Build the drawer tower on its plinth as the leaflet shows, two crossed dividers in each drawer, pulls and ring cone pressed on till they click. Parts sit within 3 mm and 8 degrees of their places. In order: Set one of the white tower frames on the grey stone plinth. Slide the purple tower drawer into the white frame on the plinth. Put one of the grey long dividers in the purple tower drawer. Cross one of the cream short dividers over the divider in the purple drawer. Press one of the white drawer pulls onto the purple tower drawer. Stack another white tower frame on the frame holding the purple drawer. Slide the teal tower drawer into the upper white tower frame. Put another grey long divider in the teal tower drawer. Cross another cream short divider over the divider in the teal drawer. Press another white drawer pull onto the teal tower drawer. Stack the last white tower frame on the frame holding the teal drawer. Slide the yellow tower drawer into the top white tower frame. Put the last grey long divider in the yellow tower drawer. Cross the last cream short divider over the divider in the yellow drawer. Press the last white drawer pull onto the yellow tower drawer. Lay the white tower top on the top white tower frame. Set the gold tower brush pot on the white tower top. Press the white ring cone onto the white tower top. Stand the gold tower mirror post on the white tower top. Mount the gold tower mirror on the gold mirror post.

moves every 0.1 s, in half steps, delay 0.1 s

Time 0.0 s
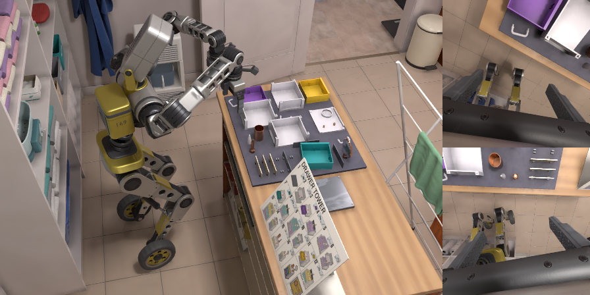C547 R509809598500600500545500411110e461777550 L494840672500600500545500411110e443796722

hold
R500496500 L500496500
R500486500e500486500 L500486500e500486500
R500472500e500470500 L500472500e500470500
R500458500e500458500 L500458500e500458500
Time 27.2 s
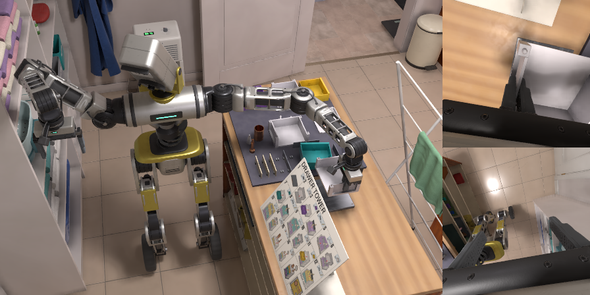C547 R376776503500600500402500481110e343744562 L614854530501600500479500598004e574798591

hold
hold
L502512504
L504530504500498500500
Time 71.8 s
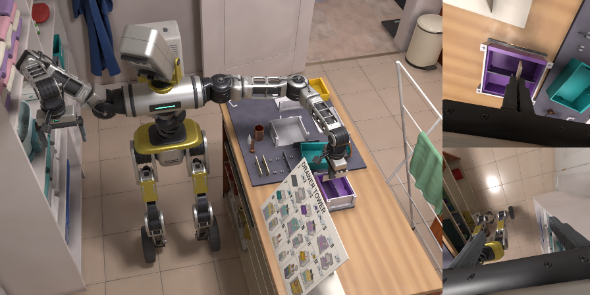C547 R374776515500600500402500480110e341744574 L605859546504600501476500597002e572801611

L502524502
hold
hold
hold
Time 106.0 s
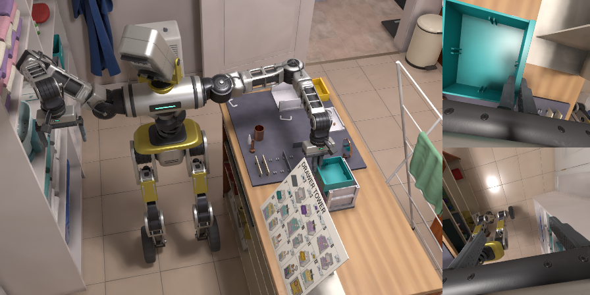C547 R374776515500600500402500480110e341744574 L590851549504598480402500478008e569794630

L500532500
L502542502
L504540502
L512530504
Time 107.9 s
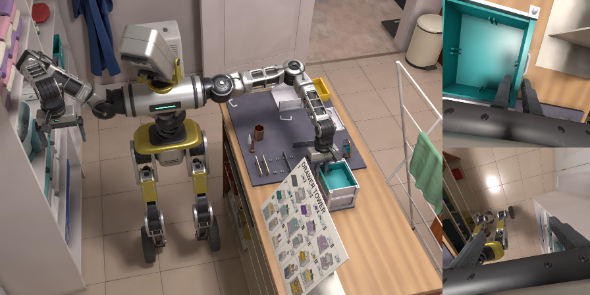C547 R374776515500600500402500480110e341744574 L595862551504598480402499478020e570795629

L500442500
L498436502500500500495
L490446512502500500500e496500516
L478466526504500502500e492498524
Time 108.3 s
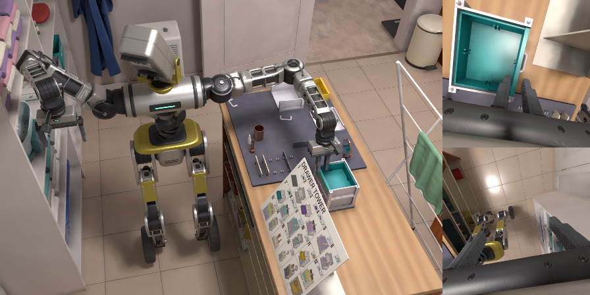C547 R374776515500600500402500480110e341744574 L595851551504598480402499478014e569794630

L462492546508500502500e486492538
L446512564512500502500
L438522574512502502500
L434524578514502504500
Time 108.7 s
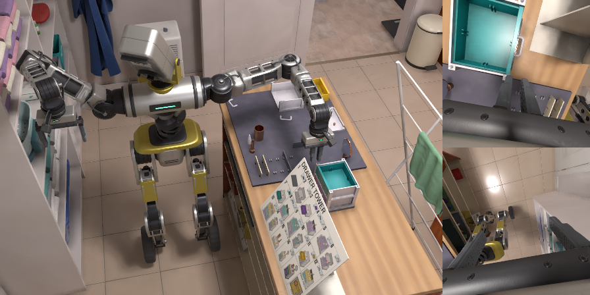C547 R374776515500600500402500480110e341744574 L588848560503599485402500478015e566793638

L432526580514500504500
L432528578514500504500
L442536568512502504500e470486540
L456546552510502502500e480492526
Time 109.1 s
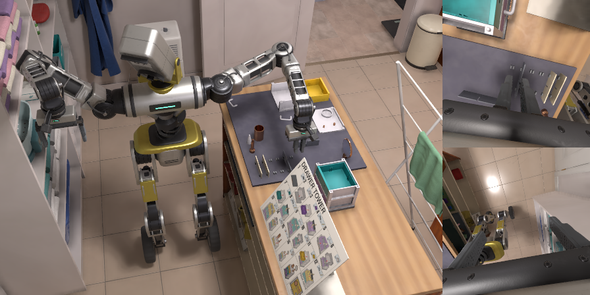C547 R374776515500600500402500480110e341744574 L574853577501600495402500479015e559787650

L474558530506500502500e494496508
L488564514e506500492
L496556504e510504488
L500540500
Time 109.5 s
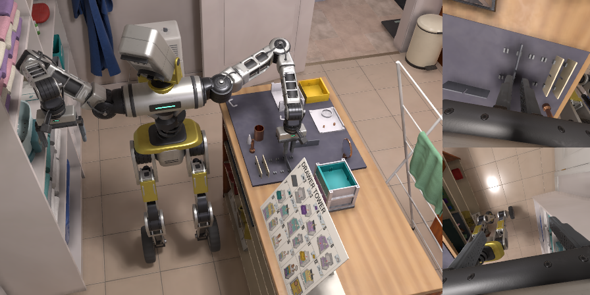C547 R374776515500600500402500480110e341743574 L567865585500600499402500479015e557786652

L500520500
hold
hold
L502514500500502500500
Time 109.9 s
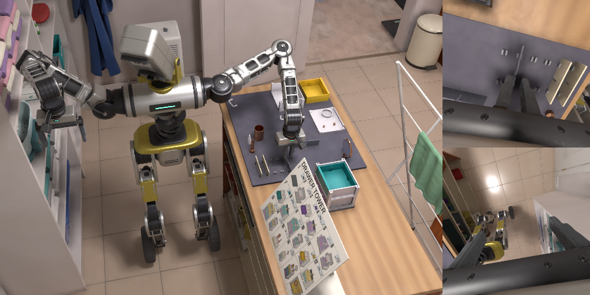C547 R374776515500600500402500480110e341744574 L567870585500600499402500479015e558787651

L502528502502502500500
L500538502
L500540502
L500534502
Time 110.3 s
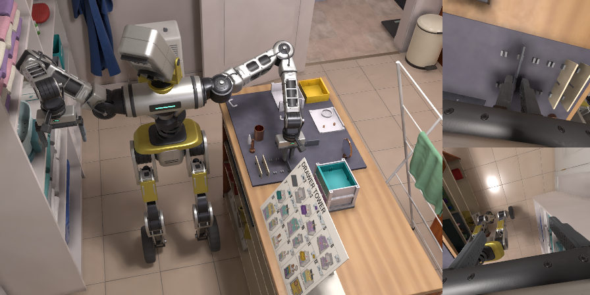C547 R374776515500600500402500480110e341744574 L567875585500600500402500480015e560787649

L500524500
L500512500
L500504500
hold
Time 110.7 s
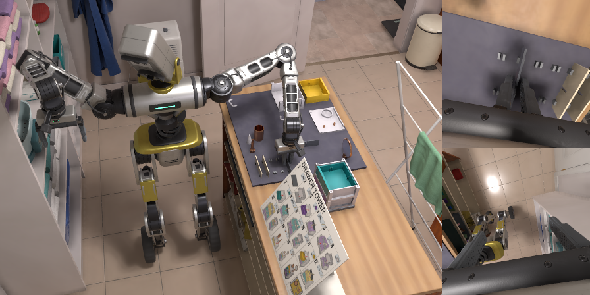C547 R374776515500600500402500480110e341744574 L567881585500600500402500480015e562788646

L500500500500500500485
hold
hold
hold
